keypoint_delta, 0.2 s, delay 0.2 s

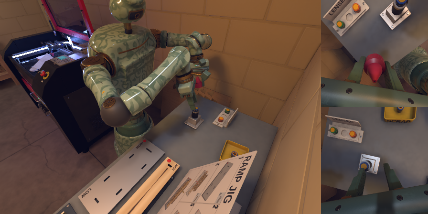R 126 429 529, 33 94 -8, -27 1 -96, 40. L 179 442 703, 14 97 -20, -99 16 7, 40. Base. Camera 576, -3 64 77, 100 4 0

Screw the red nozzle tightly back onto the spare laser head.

R446490424497503481472502491 L489500392516497523439514534 B500500500
